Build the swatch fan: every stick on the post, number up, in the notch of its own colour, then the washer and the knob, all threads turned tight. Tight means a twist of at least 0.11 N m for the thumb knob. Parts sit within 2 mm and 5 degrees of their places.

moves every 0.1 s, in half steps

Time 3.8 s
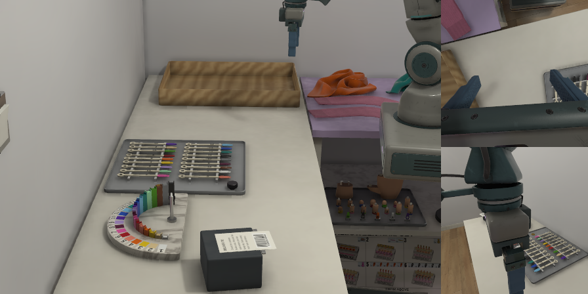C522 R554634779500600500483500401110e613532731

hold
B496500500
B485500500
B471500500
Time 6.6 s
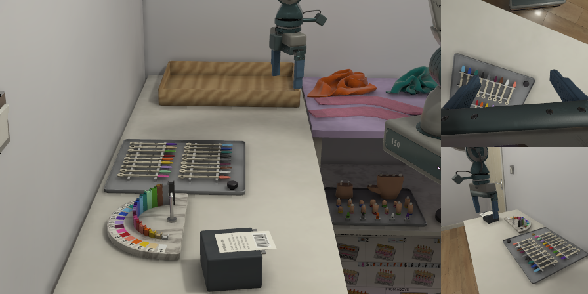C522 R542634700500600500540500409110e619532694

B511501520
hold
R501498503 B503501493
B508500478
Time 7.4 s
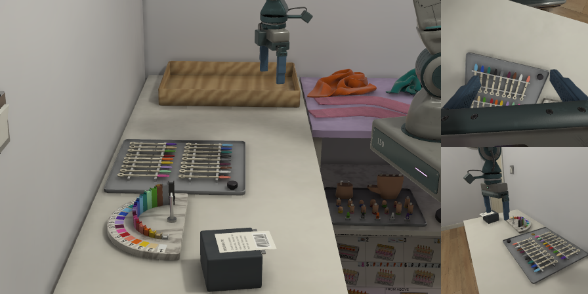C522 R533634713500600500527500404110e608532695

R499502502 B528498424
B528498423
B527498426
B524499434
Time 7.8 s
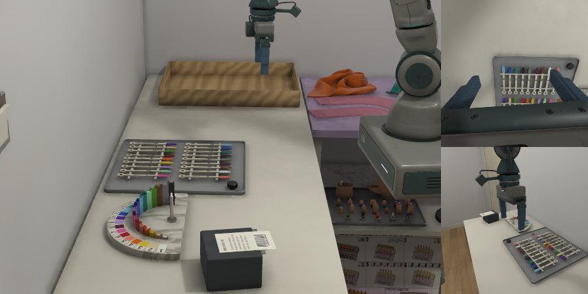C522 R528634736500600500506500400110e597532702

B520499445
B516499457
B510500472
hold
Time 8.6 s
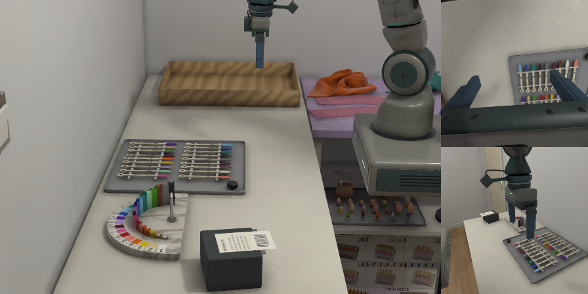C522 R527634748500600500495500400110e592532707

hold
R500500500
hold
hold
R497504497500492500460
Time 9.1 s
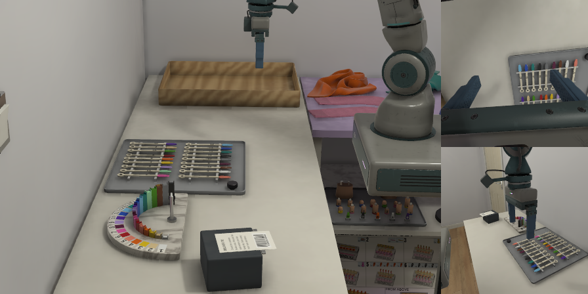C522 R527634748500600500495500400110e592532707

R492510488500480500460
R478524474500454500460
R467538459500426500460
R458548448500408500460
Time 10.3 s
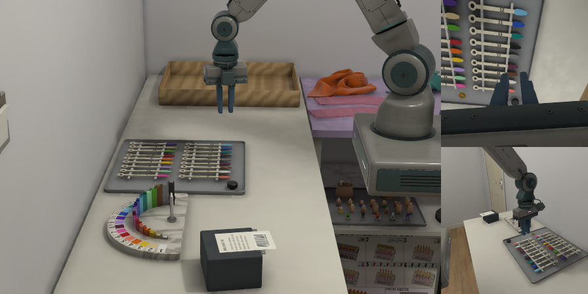C522 R502662718501600500596499527017e567545715

R454552442499396502500
R454552442500396500500
R454554442500398500500
R457550446499404502500
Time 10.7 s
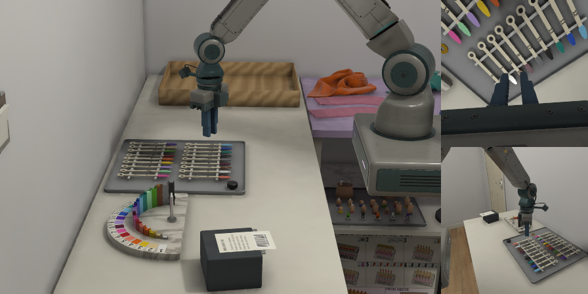C522 R492674705501600500549499587017e555555718

R463542453499416502500
R474528468499444502500
R485516483500470500500
R496506494500488500500
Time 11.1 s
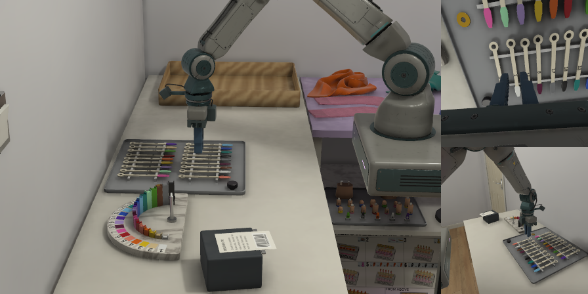C522 R486681698500600500506500600017e548563719

hold
hold
hold
R502510501500500500500
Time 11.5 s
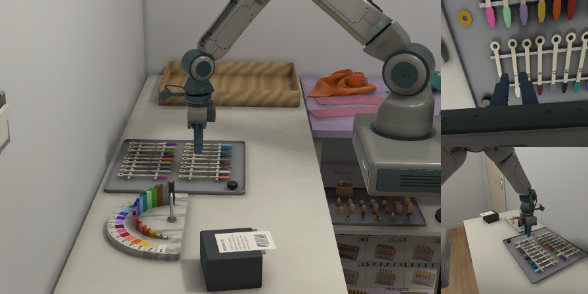C522 R486681698500600500505500600017e548563720

R502526501500498500500
R502552501
R502568501500498500500
R502558501
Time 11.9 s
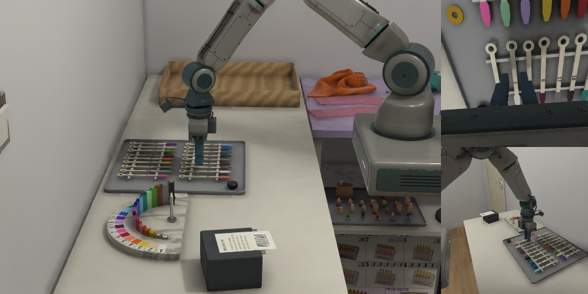C522 R487691698500600500503500600017e543569720

R500534500
R500514500
hold
hold
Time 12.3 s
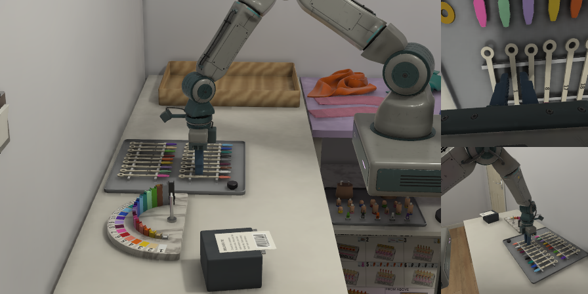C522 R487696698500600500503500600017e541572719

R500500500499500502483
hold
R500500500500500500500
hold
hold
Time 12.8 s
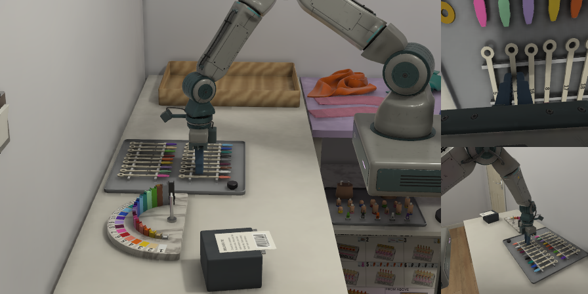C522 R487696698500600500503500600007e541571719

hold
R500492500
R500480500
R499456491500506500500
R497432475500514500500
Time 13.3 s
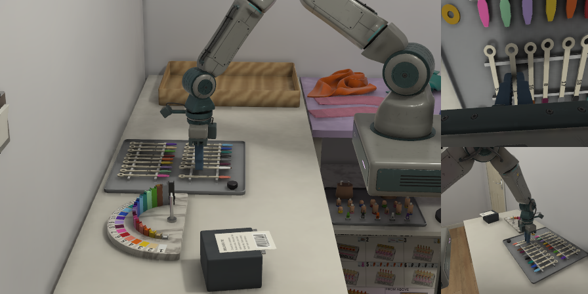C522 R487691697500600500505500600007e543568719

R491416442500532500500
R485416410500552500500
R480434386501564498500
R479456377501570498500
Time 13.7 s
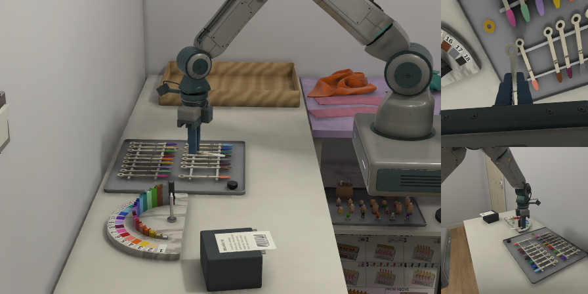C522 R484675683499600500533500595007e546560707

R479480372500572500500
R479494372499572502500
R479500372500572500500
R477500372500572500500
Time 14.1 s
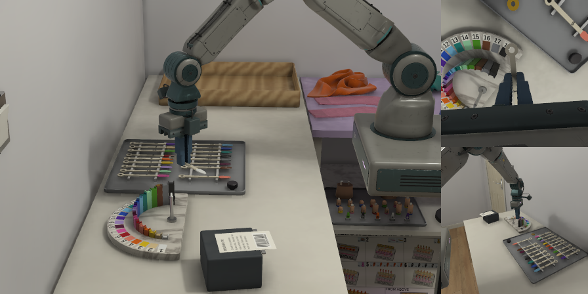C522 R478671652500600500581500559007e543564687

R479502372499572502500
R480502375499572502500
R480502384499568502500
R481504397500560500500
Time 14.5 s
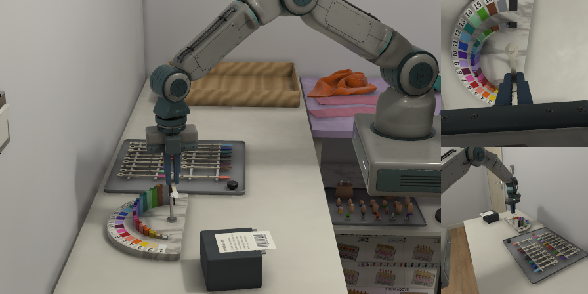C522 R473672625500600500600500510007e540574667

R487510430500540500500
R494514463499522502500
R498512488
R499506497
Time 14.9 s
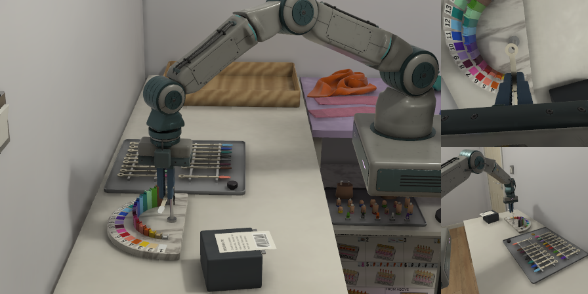C522 R472674615500600500599500489007e539581659

R500504500
hold
hold
R504506502
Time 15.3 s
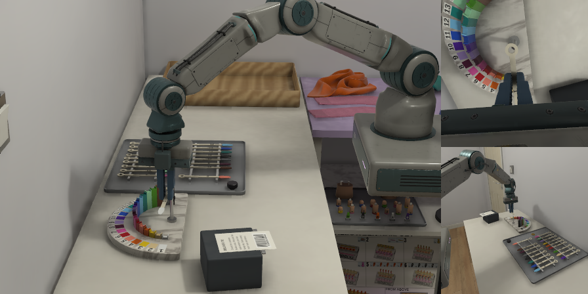C522 R472675615500600500599500490007e539581659

R506512500
R504514500500502500500
R502514501
R499516502
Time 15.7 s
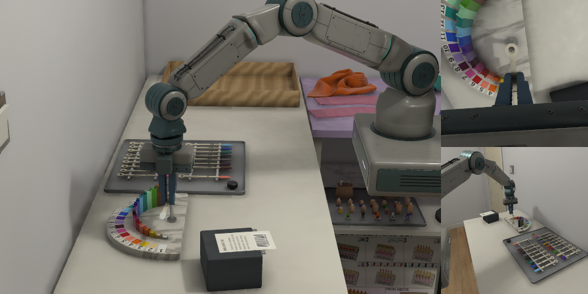C522 R472678615500600500599500489007e539582659

R499514502
R500508500
hold
hold
hold
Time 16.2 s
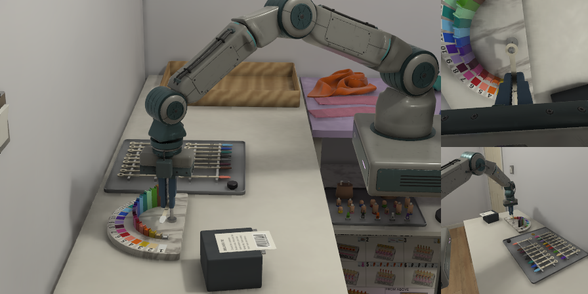C522 R472679615500600500599500489007e539583658

R500516500
R500532500
R500538500
R500536500
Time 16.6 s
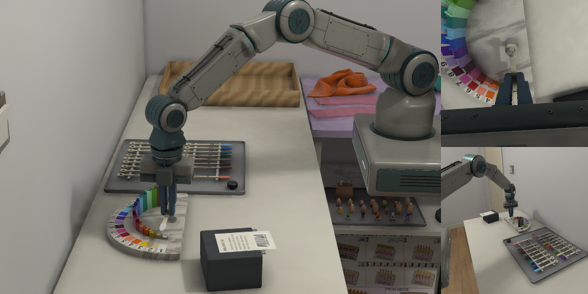C522 R472685615500600500599500489007e537586658

R500536500
R500536500
R500526500
R500514500
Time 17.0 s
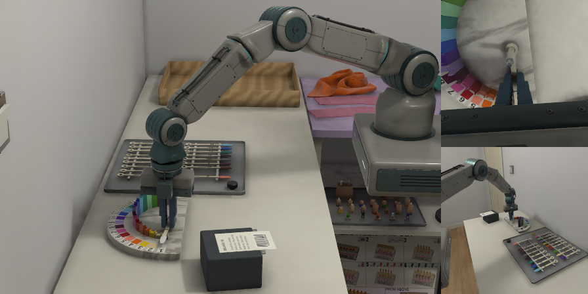C522 R472692614500600500599500489007e536590657

R501506503
hold
hold
R500500500
R500500500500500500510
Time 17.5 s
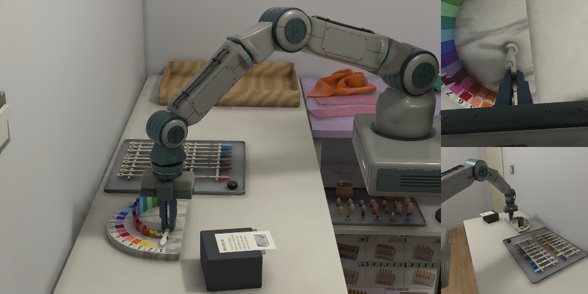C522 R472693615500600500599500489007e536590657

R500500500500498500509
hold
hold
R500498500
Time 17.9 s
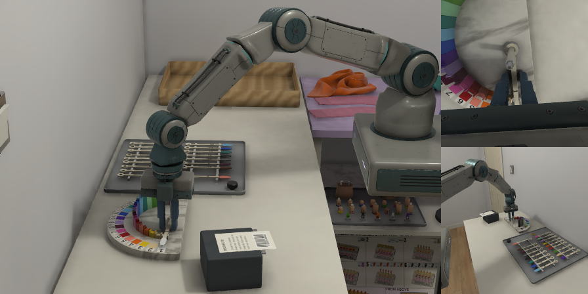C522 R472693615500600500599500490016e536590657

R500492500
R500480500
R502456501
R499432502500502500500
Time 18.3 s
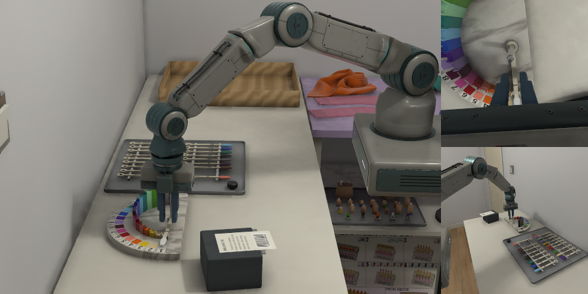C522 R472686615500600500599500490016e537587657

R498420504500504500500
R498424510501512498500
R495448533501534498500
R489472558500560500500e513466516
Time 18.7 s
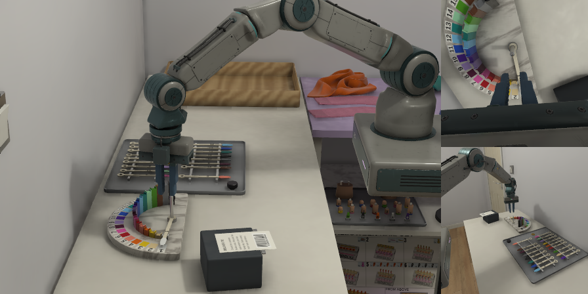C522 R471673620500600500596500471016e540579660

R485488580500582500500e510470519
R485496591500596500500e506474522
R484500597500604500500
R483500599500604500500
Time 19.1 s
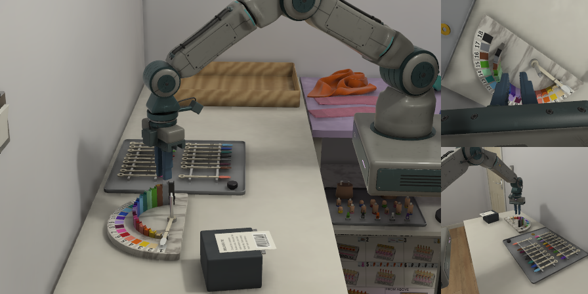C522 R468672639500600500552500415016e542573665

R483500599500604500500
R481498598500604500500
R481498598500604500500
R483500599500604500500
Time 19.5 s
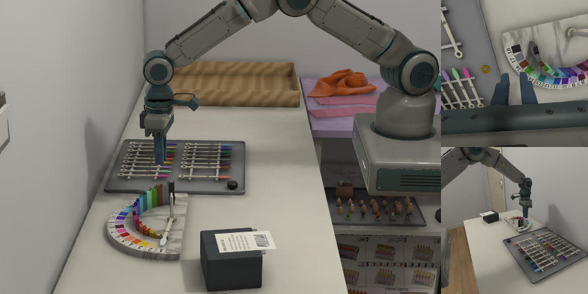C522 R464671661500600500476500403016e541571670

R483502599500604500500
R481500598502604501500
R481502598502604501500
R483504599500604500500
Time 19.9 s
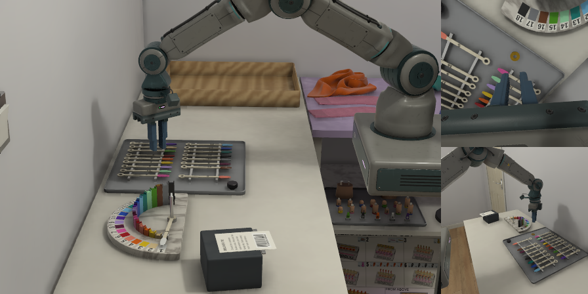C522 R461672682500600500414500448016e539572674

R483512599499604502500
R481520598499604502500
R482526596500604500500
R483530599500606500500
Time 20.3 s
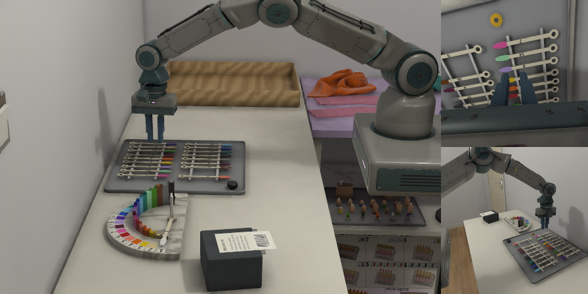C522 R457676704500600500403500524016e534579680

R483532599502604501500
R483530599502604501500
R482530596500604500500
R482530596499604502500
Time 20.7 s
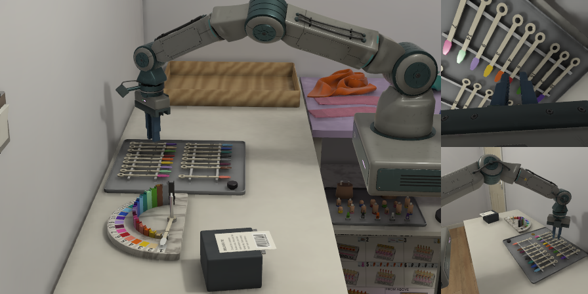C522 R454683725501600500449501586016e528590688

R485528591501596503500
R485524578502584501500
R489518554500558500500
R494510530500532500500
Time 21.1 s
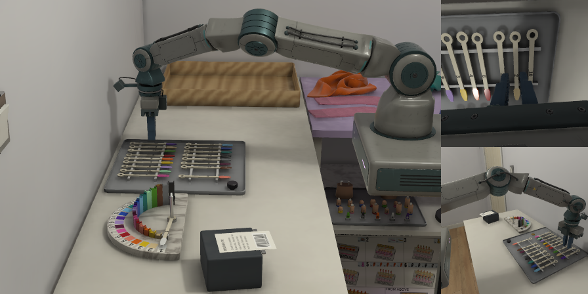C522 R451688740501600500500500600016e525602699

R500502511
hold
R500500500
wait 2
R498506499
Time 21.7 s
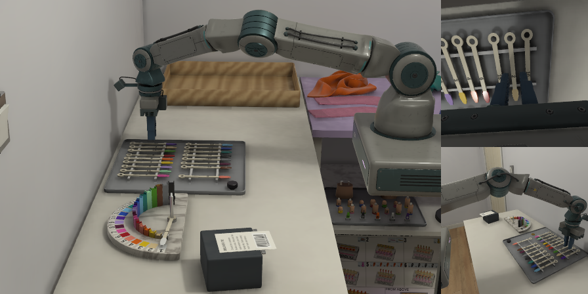C522 R451688740500600500503500600016e524603700

R499512497
R499526497
R499534497
R498532499
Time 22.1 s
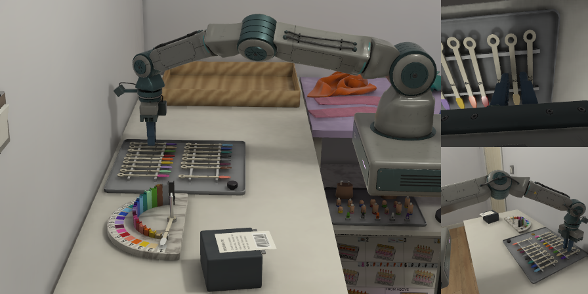C522 R451693740501600500502500600016e524606700

R498518499e499518493
R500508500e500510494
hold
hold
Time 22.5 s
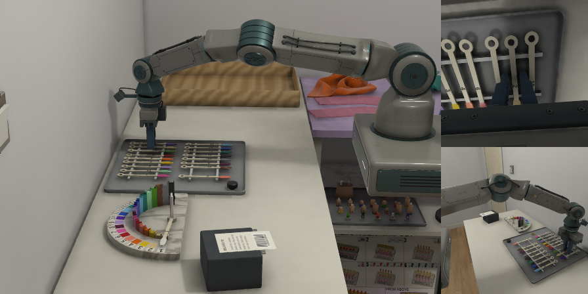C522 R451696740500600500503500600016e523608700

R500498500500502500484
hold
R500500500
hold
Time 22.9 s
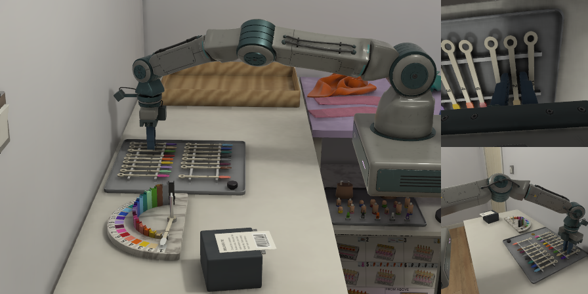C522 R451695740500600500503500600016e523608700

hold
hold
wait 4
R500492500
R501480498500498500500
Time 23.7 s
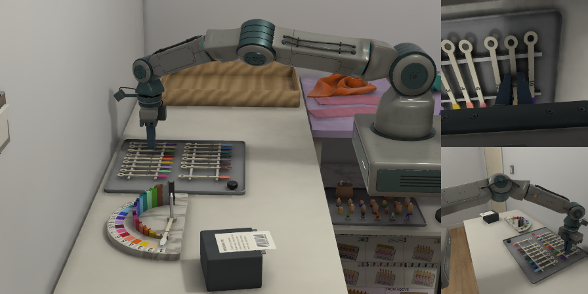C522 R451695740500600500503500600007e523608700

R501456492500490500500
R502432479500480500500
R507416451500454500500
R513414425500424500500
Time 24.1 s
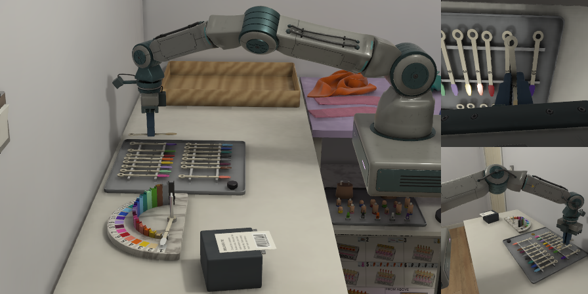C522 R451682735500600500485500599007e526597695

R517432405501406498500
R518456397501396498500
R517480395501394498500
R517494395498392499500
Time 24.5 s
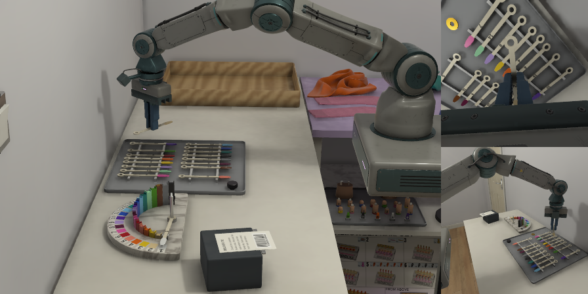C522 R455672713500600501421499562007e532582683

R517500395499392497500
R517500395501392498500
R515500394500394500500e522476462
R517500395498394499500
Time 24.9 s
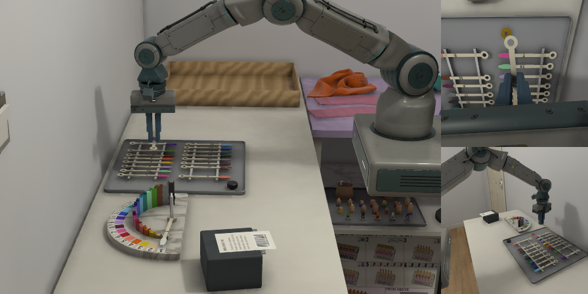C522 R458672690500600500401500485007e537576675

R517500395499392497500
R517500395500392500500
R517498395500394500500
R518498393500394500500
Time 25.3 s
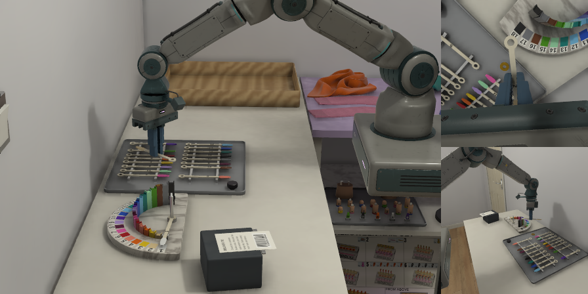C522 R462672667500600500443500418007e540573670

R515500394498394499500
R517502395499392497500
R517500395500392500500
R518500393500394500500
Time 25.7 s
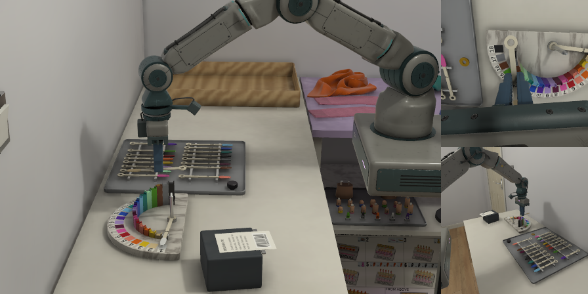C522 R465672644500600500520500402007e541574665

R517500395500394500500
R516504396500394500500
R516510403500400500500
R514516413500412500500
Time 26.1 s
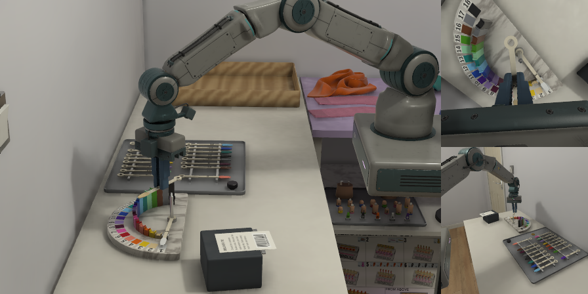C522 R468672621500600500583500445007e540580659

R511518442498440499500
R506514470498470499500
R500506489499488502500
hold
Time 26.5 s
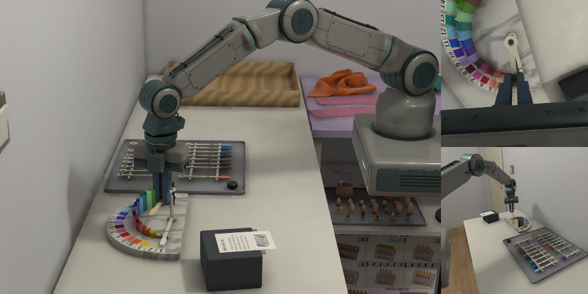C522 R470675613500600500596500472007e539584656

R500500500500500500500
hold
hold
R502508501
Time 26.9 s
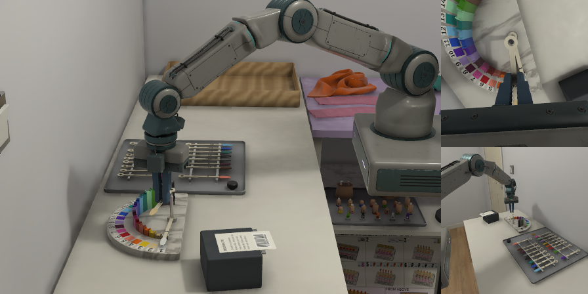C522 R470675613500600500596500472007e539584656

R500516500
R500520500
R500516500
hold
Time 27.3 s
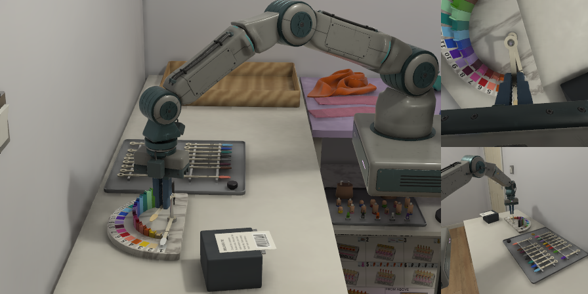C522 R470679613500600500596500472007e538586655

R500502500
hold
hold
R500520500
R500542500
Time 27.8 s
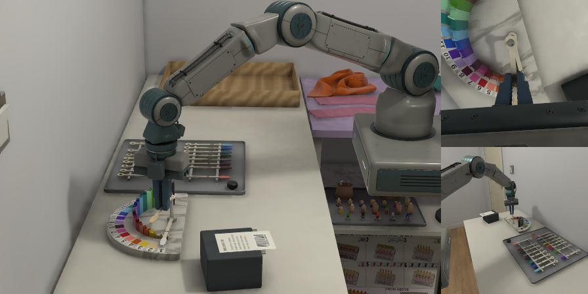C522 R470681613500600500596500472007e538587655

R500554500
R500548500
R502534501
R500518500
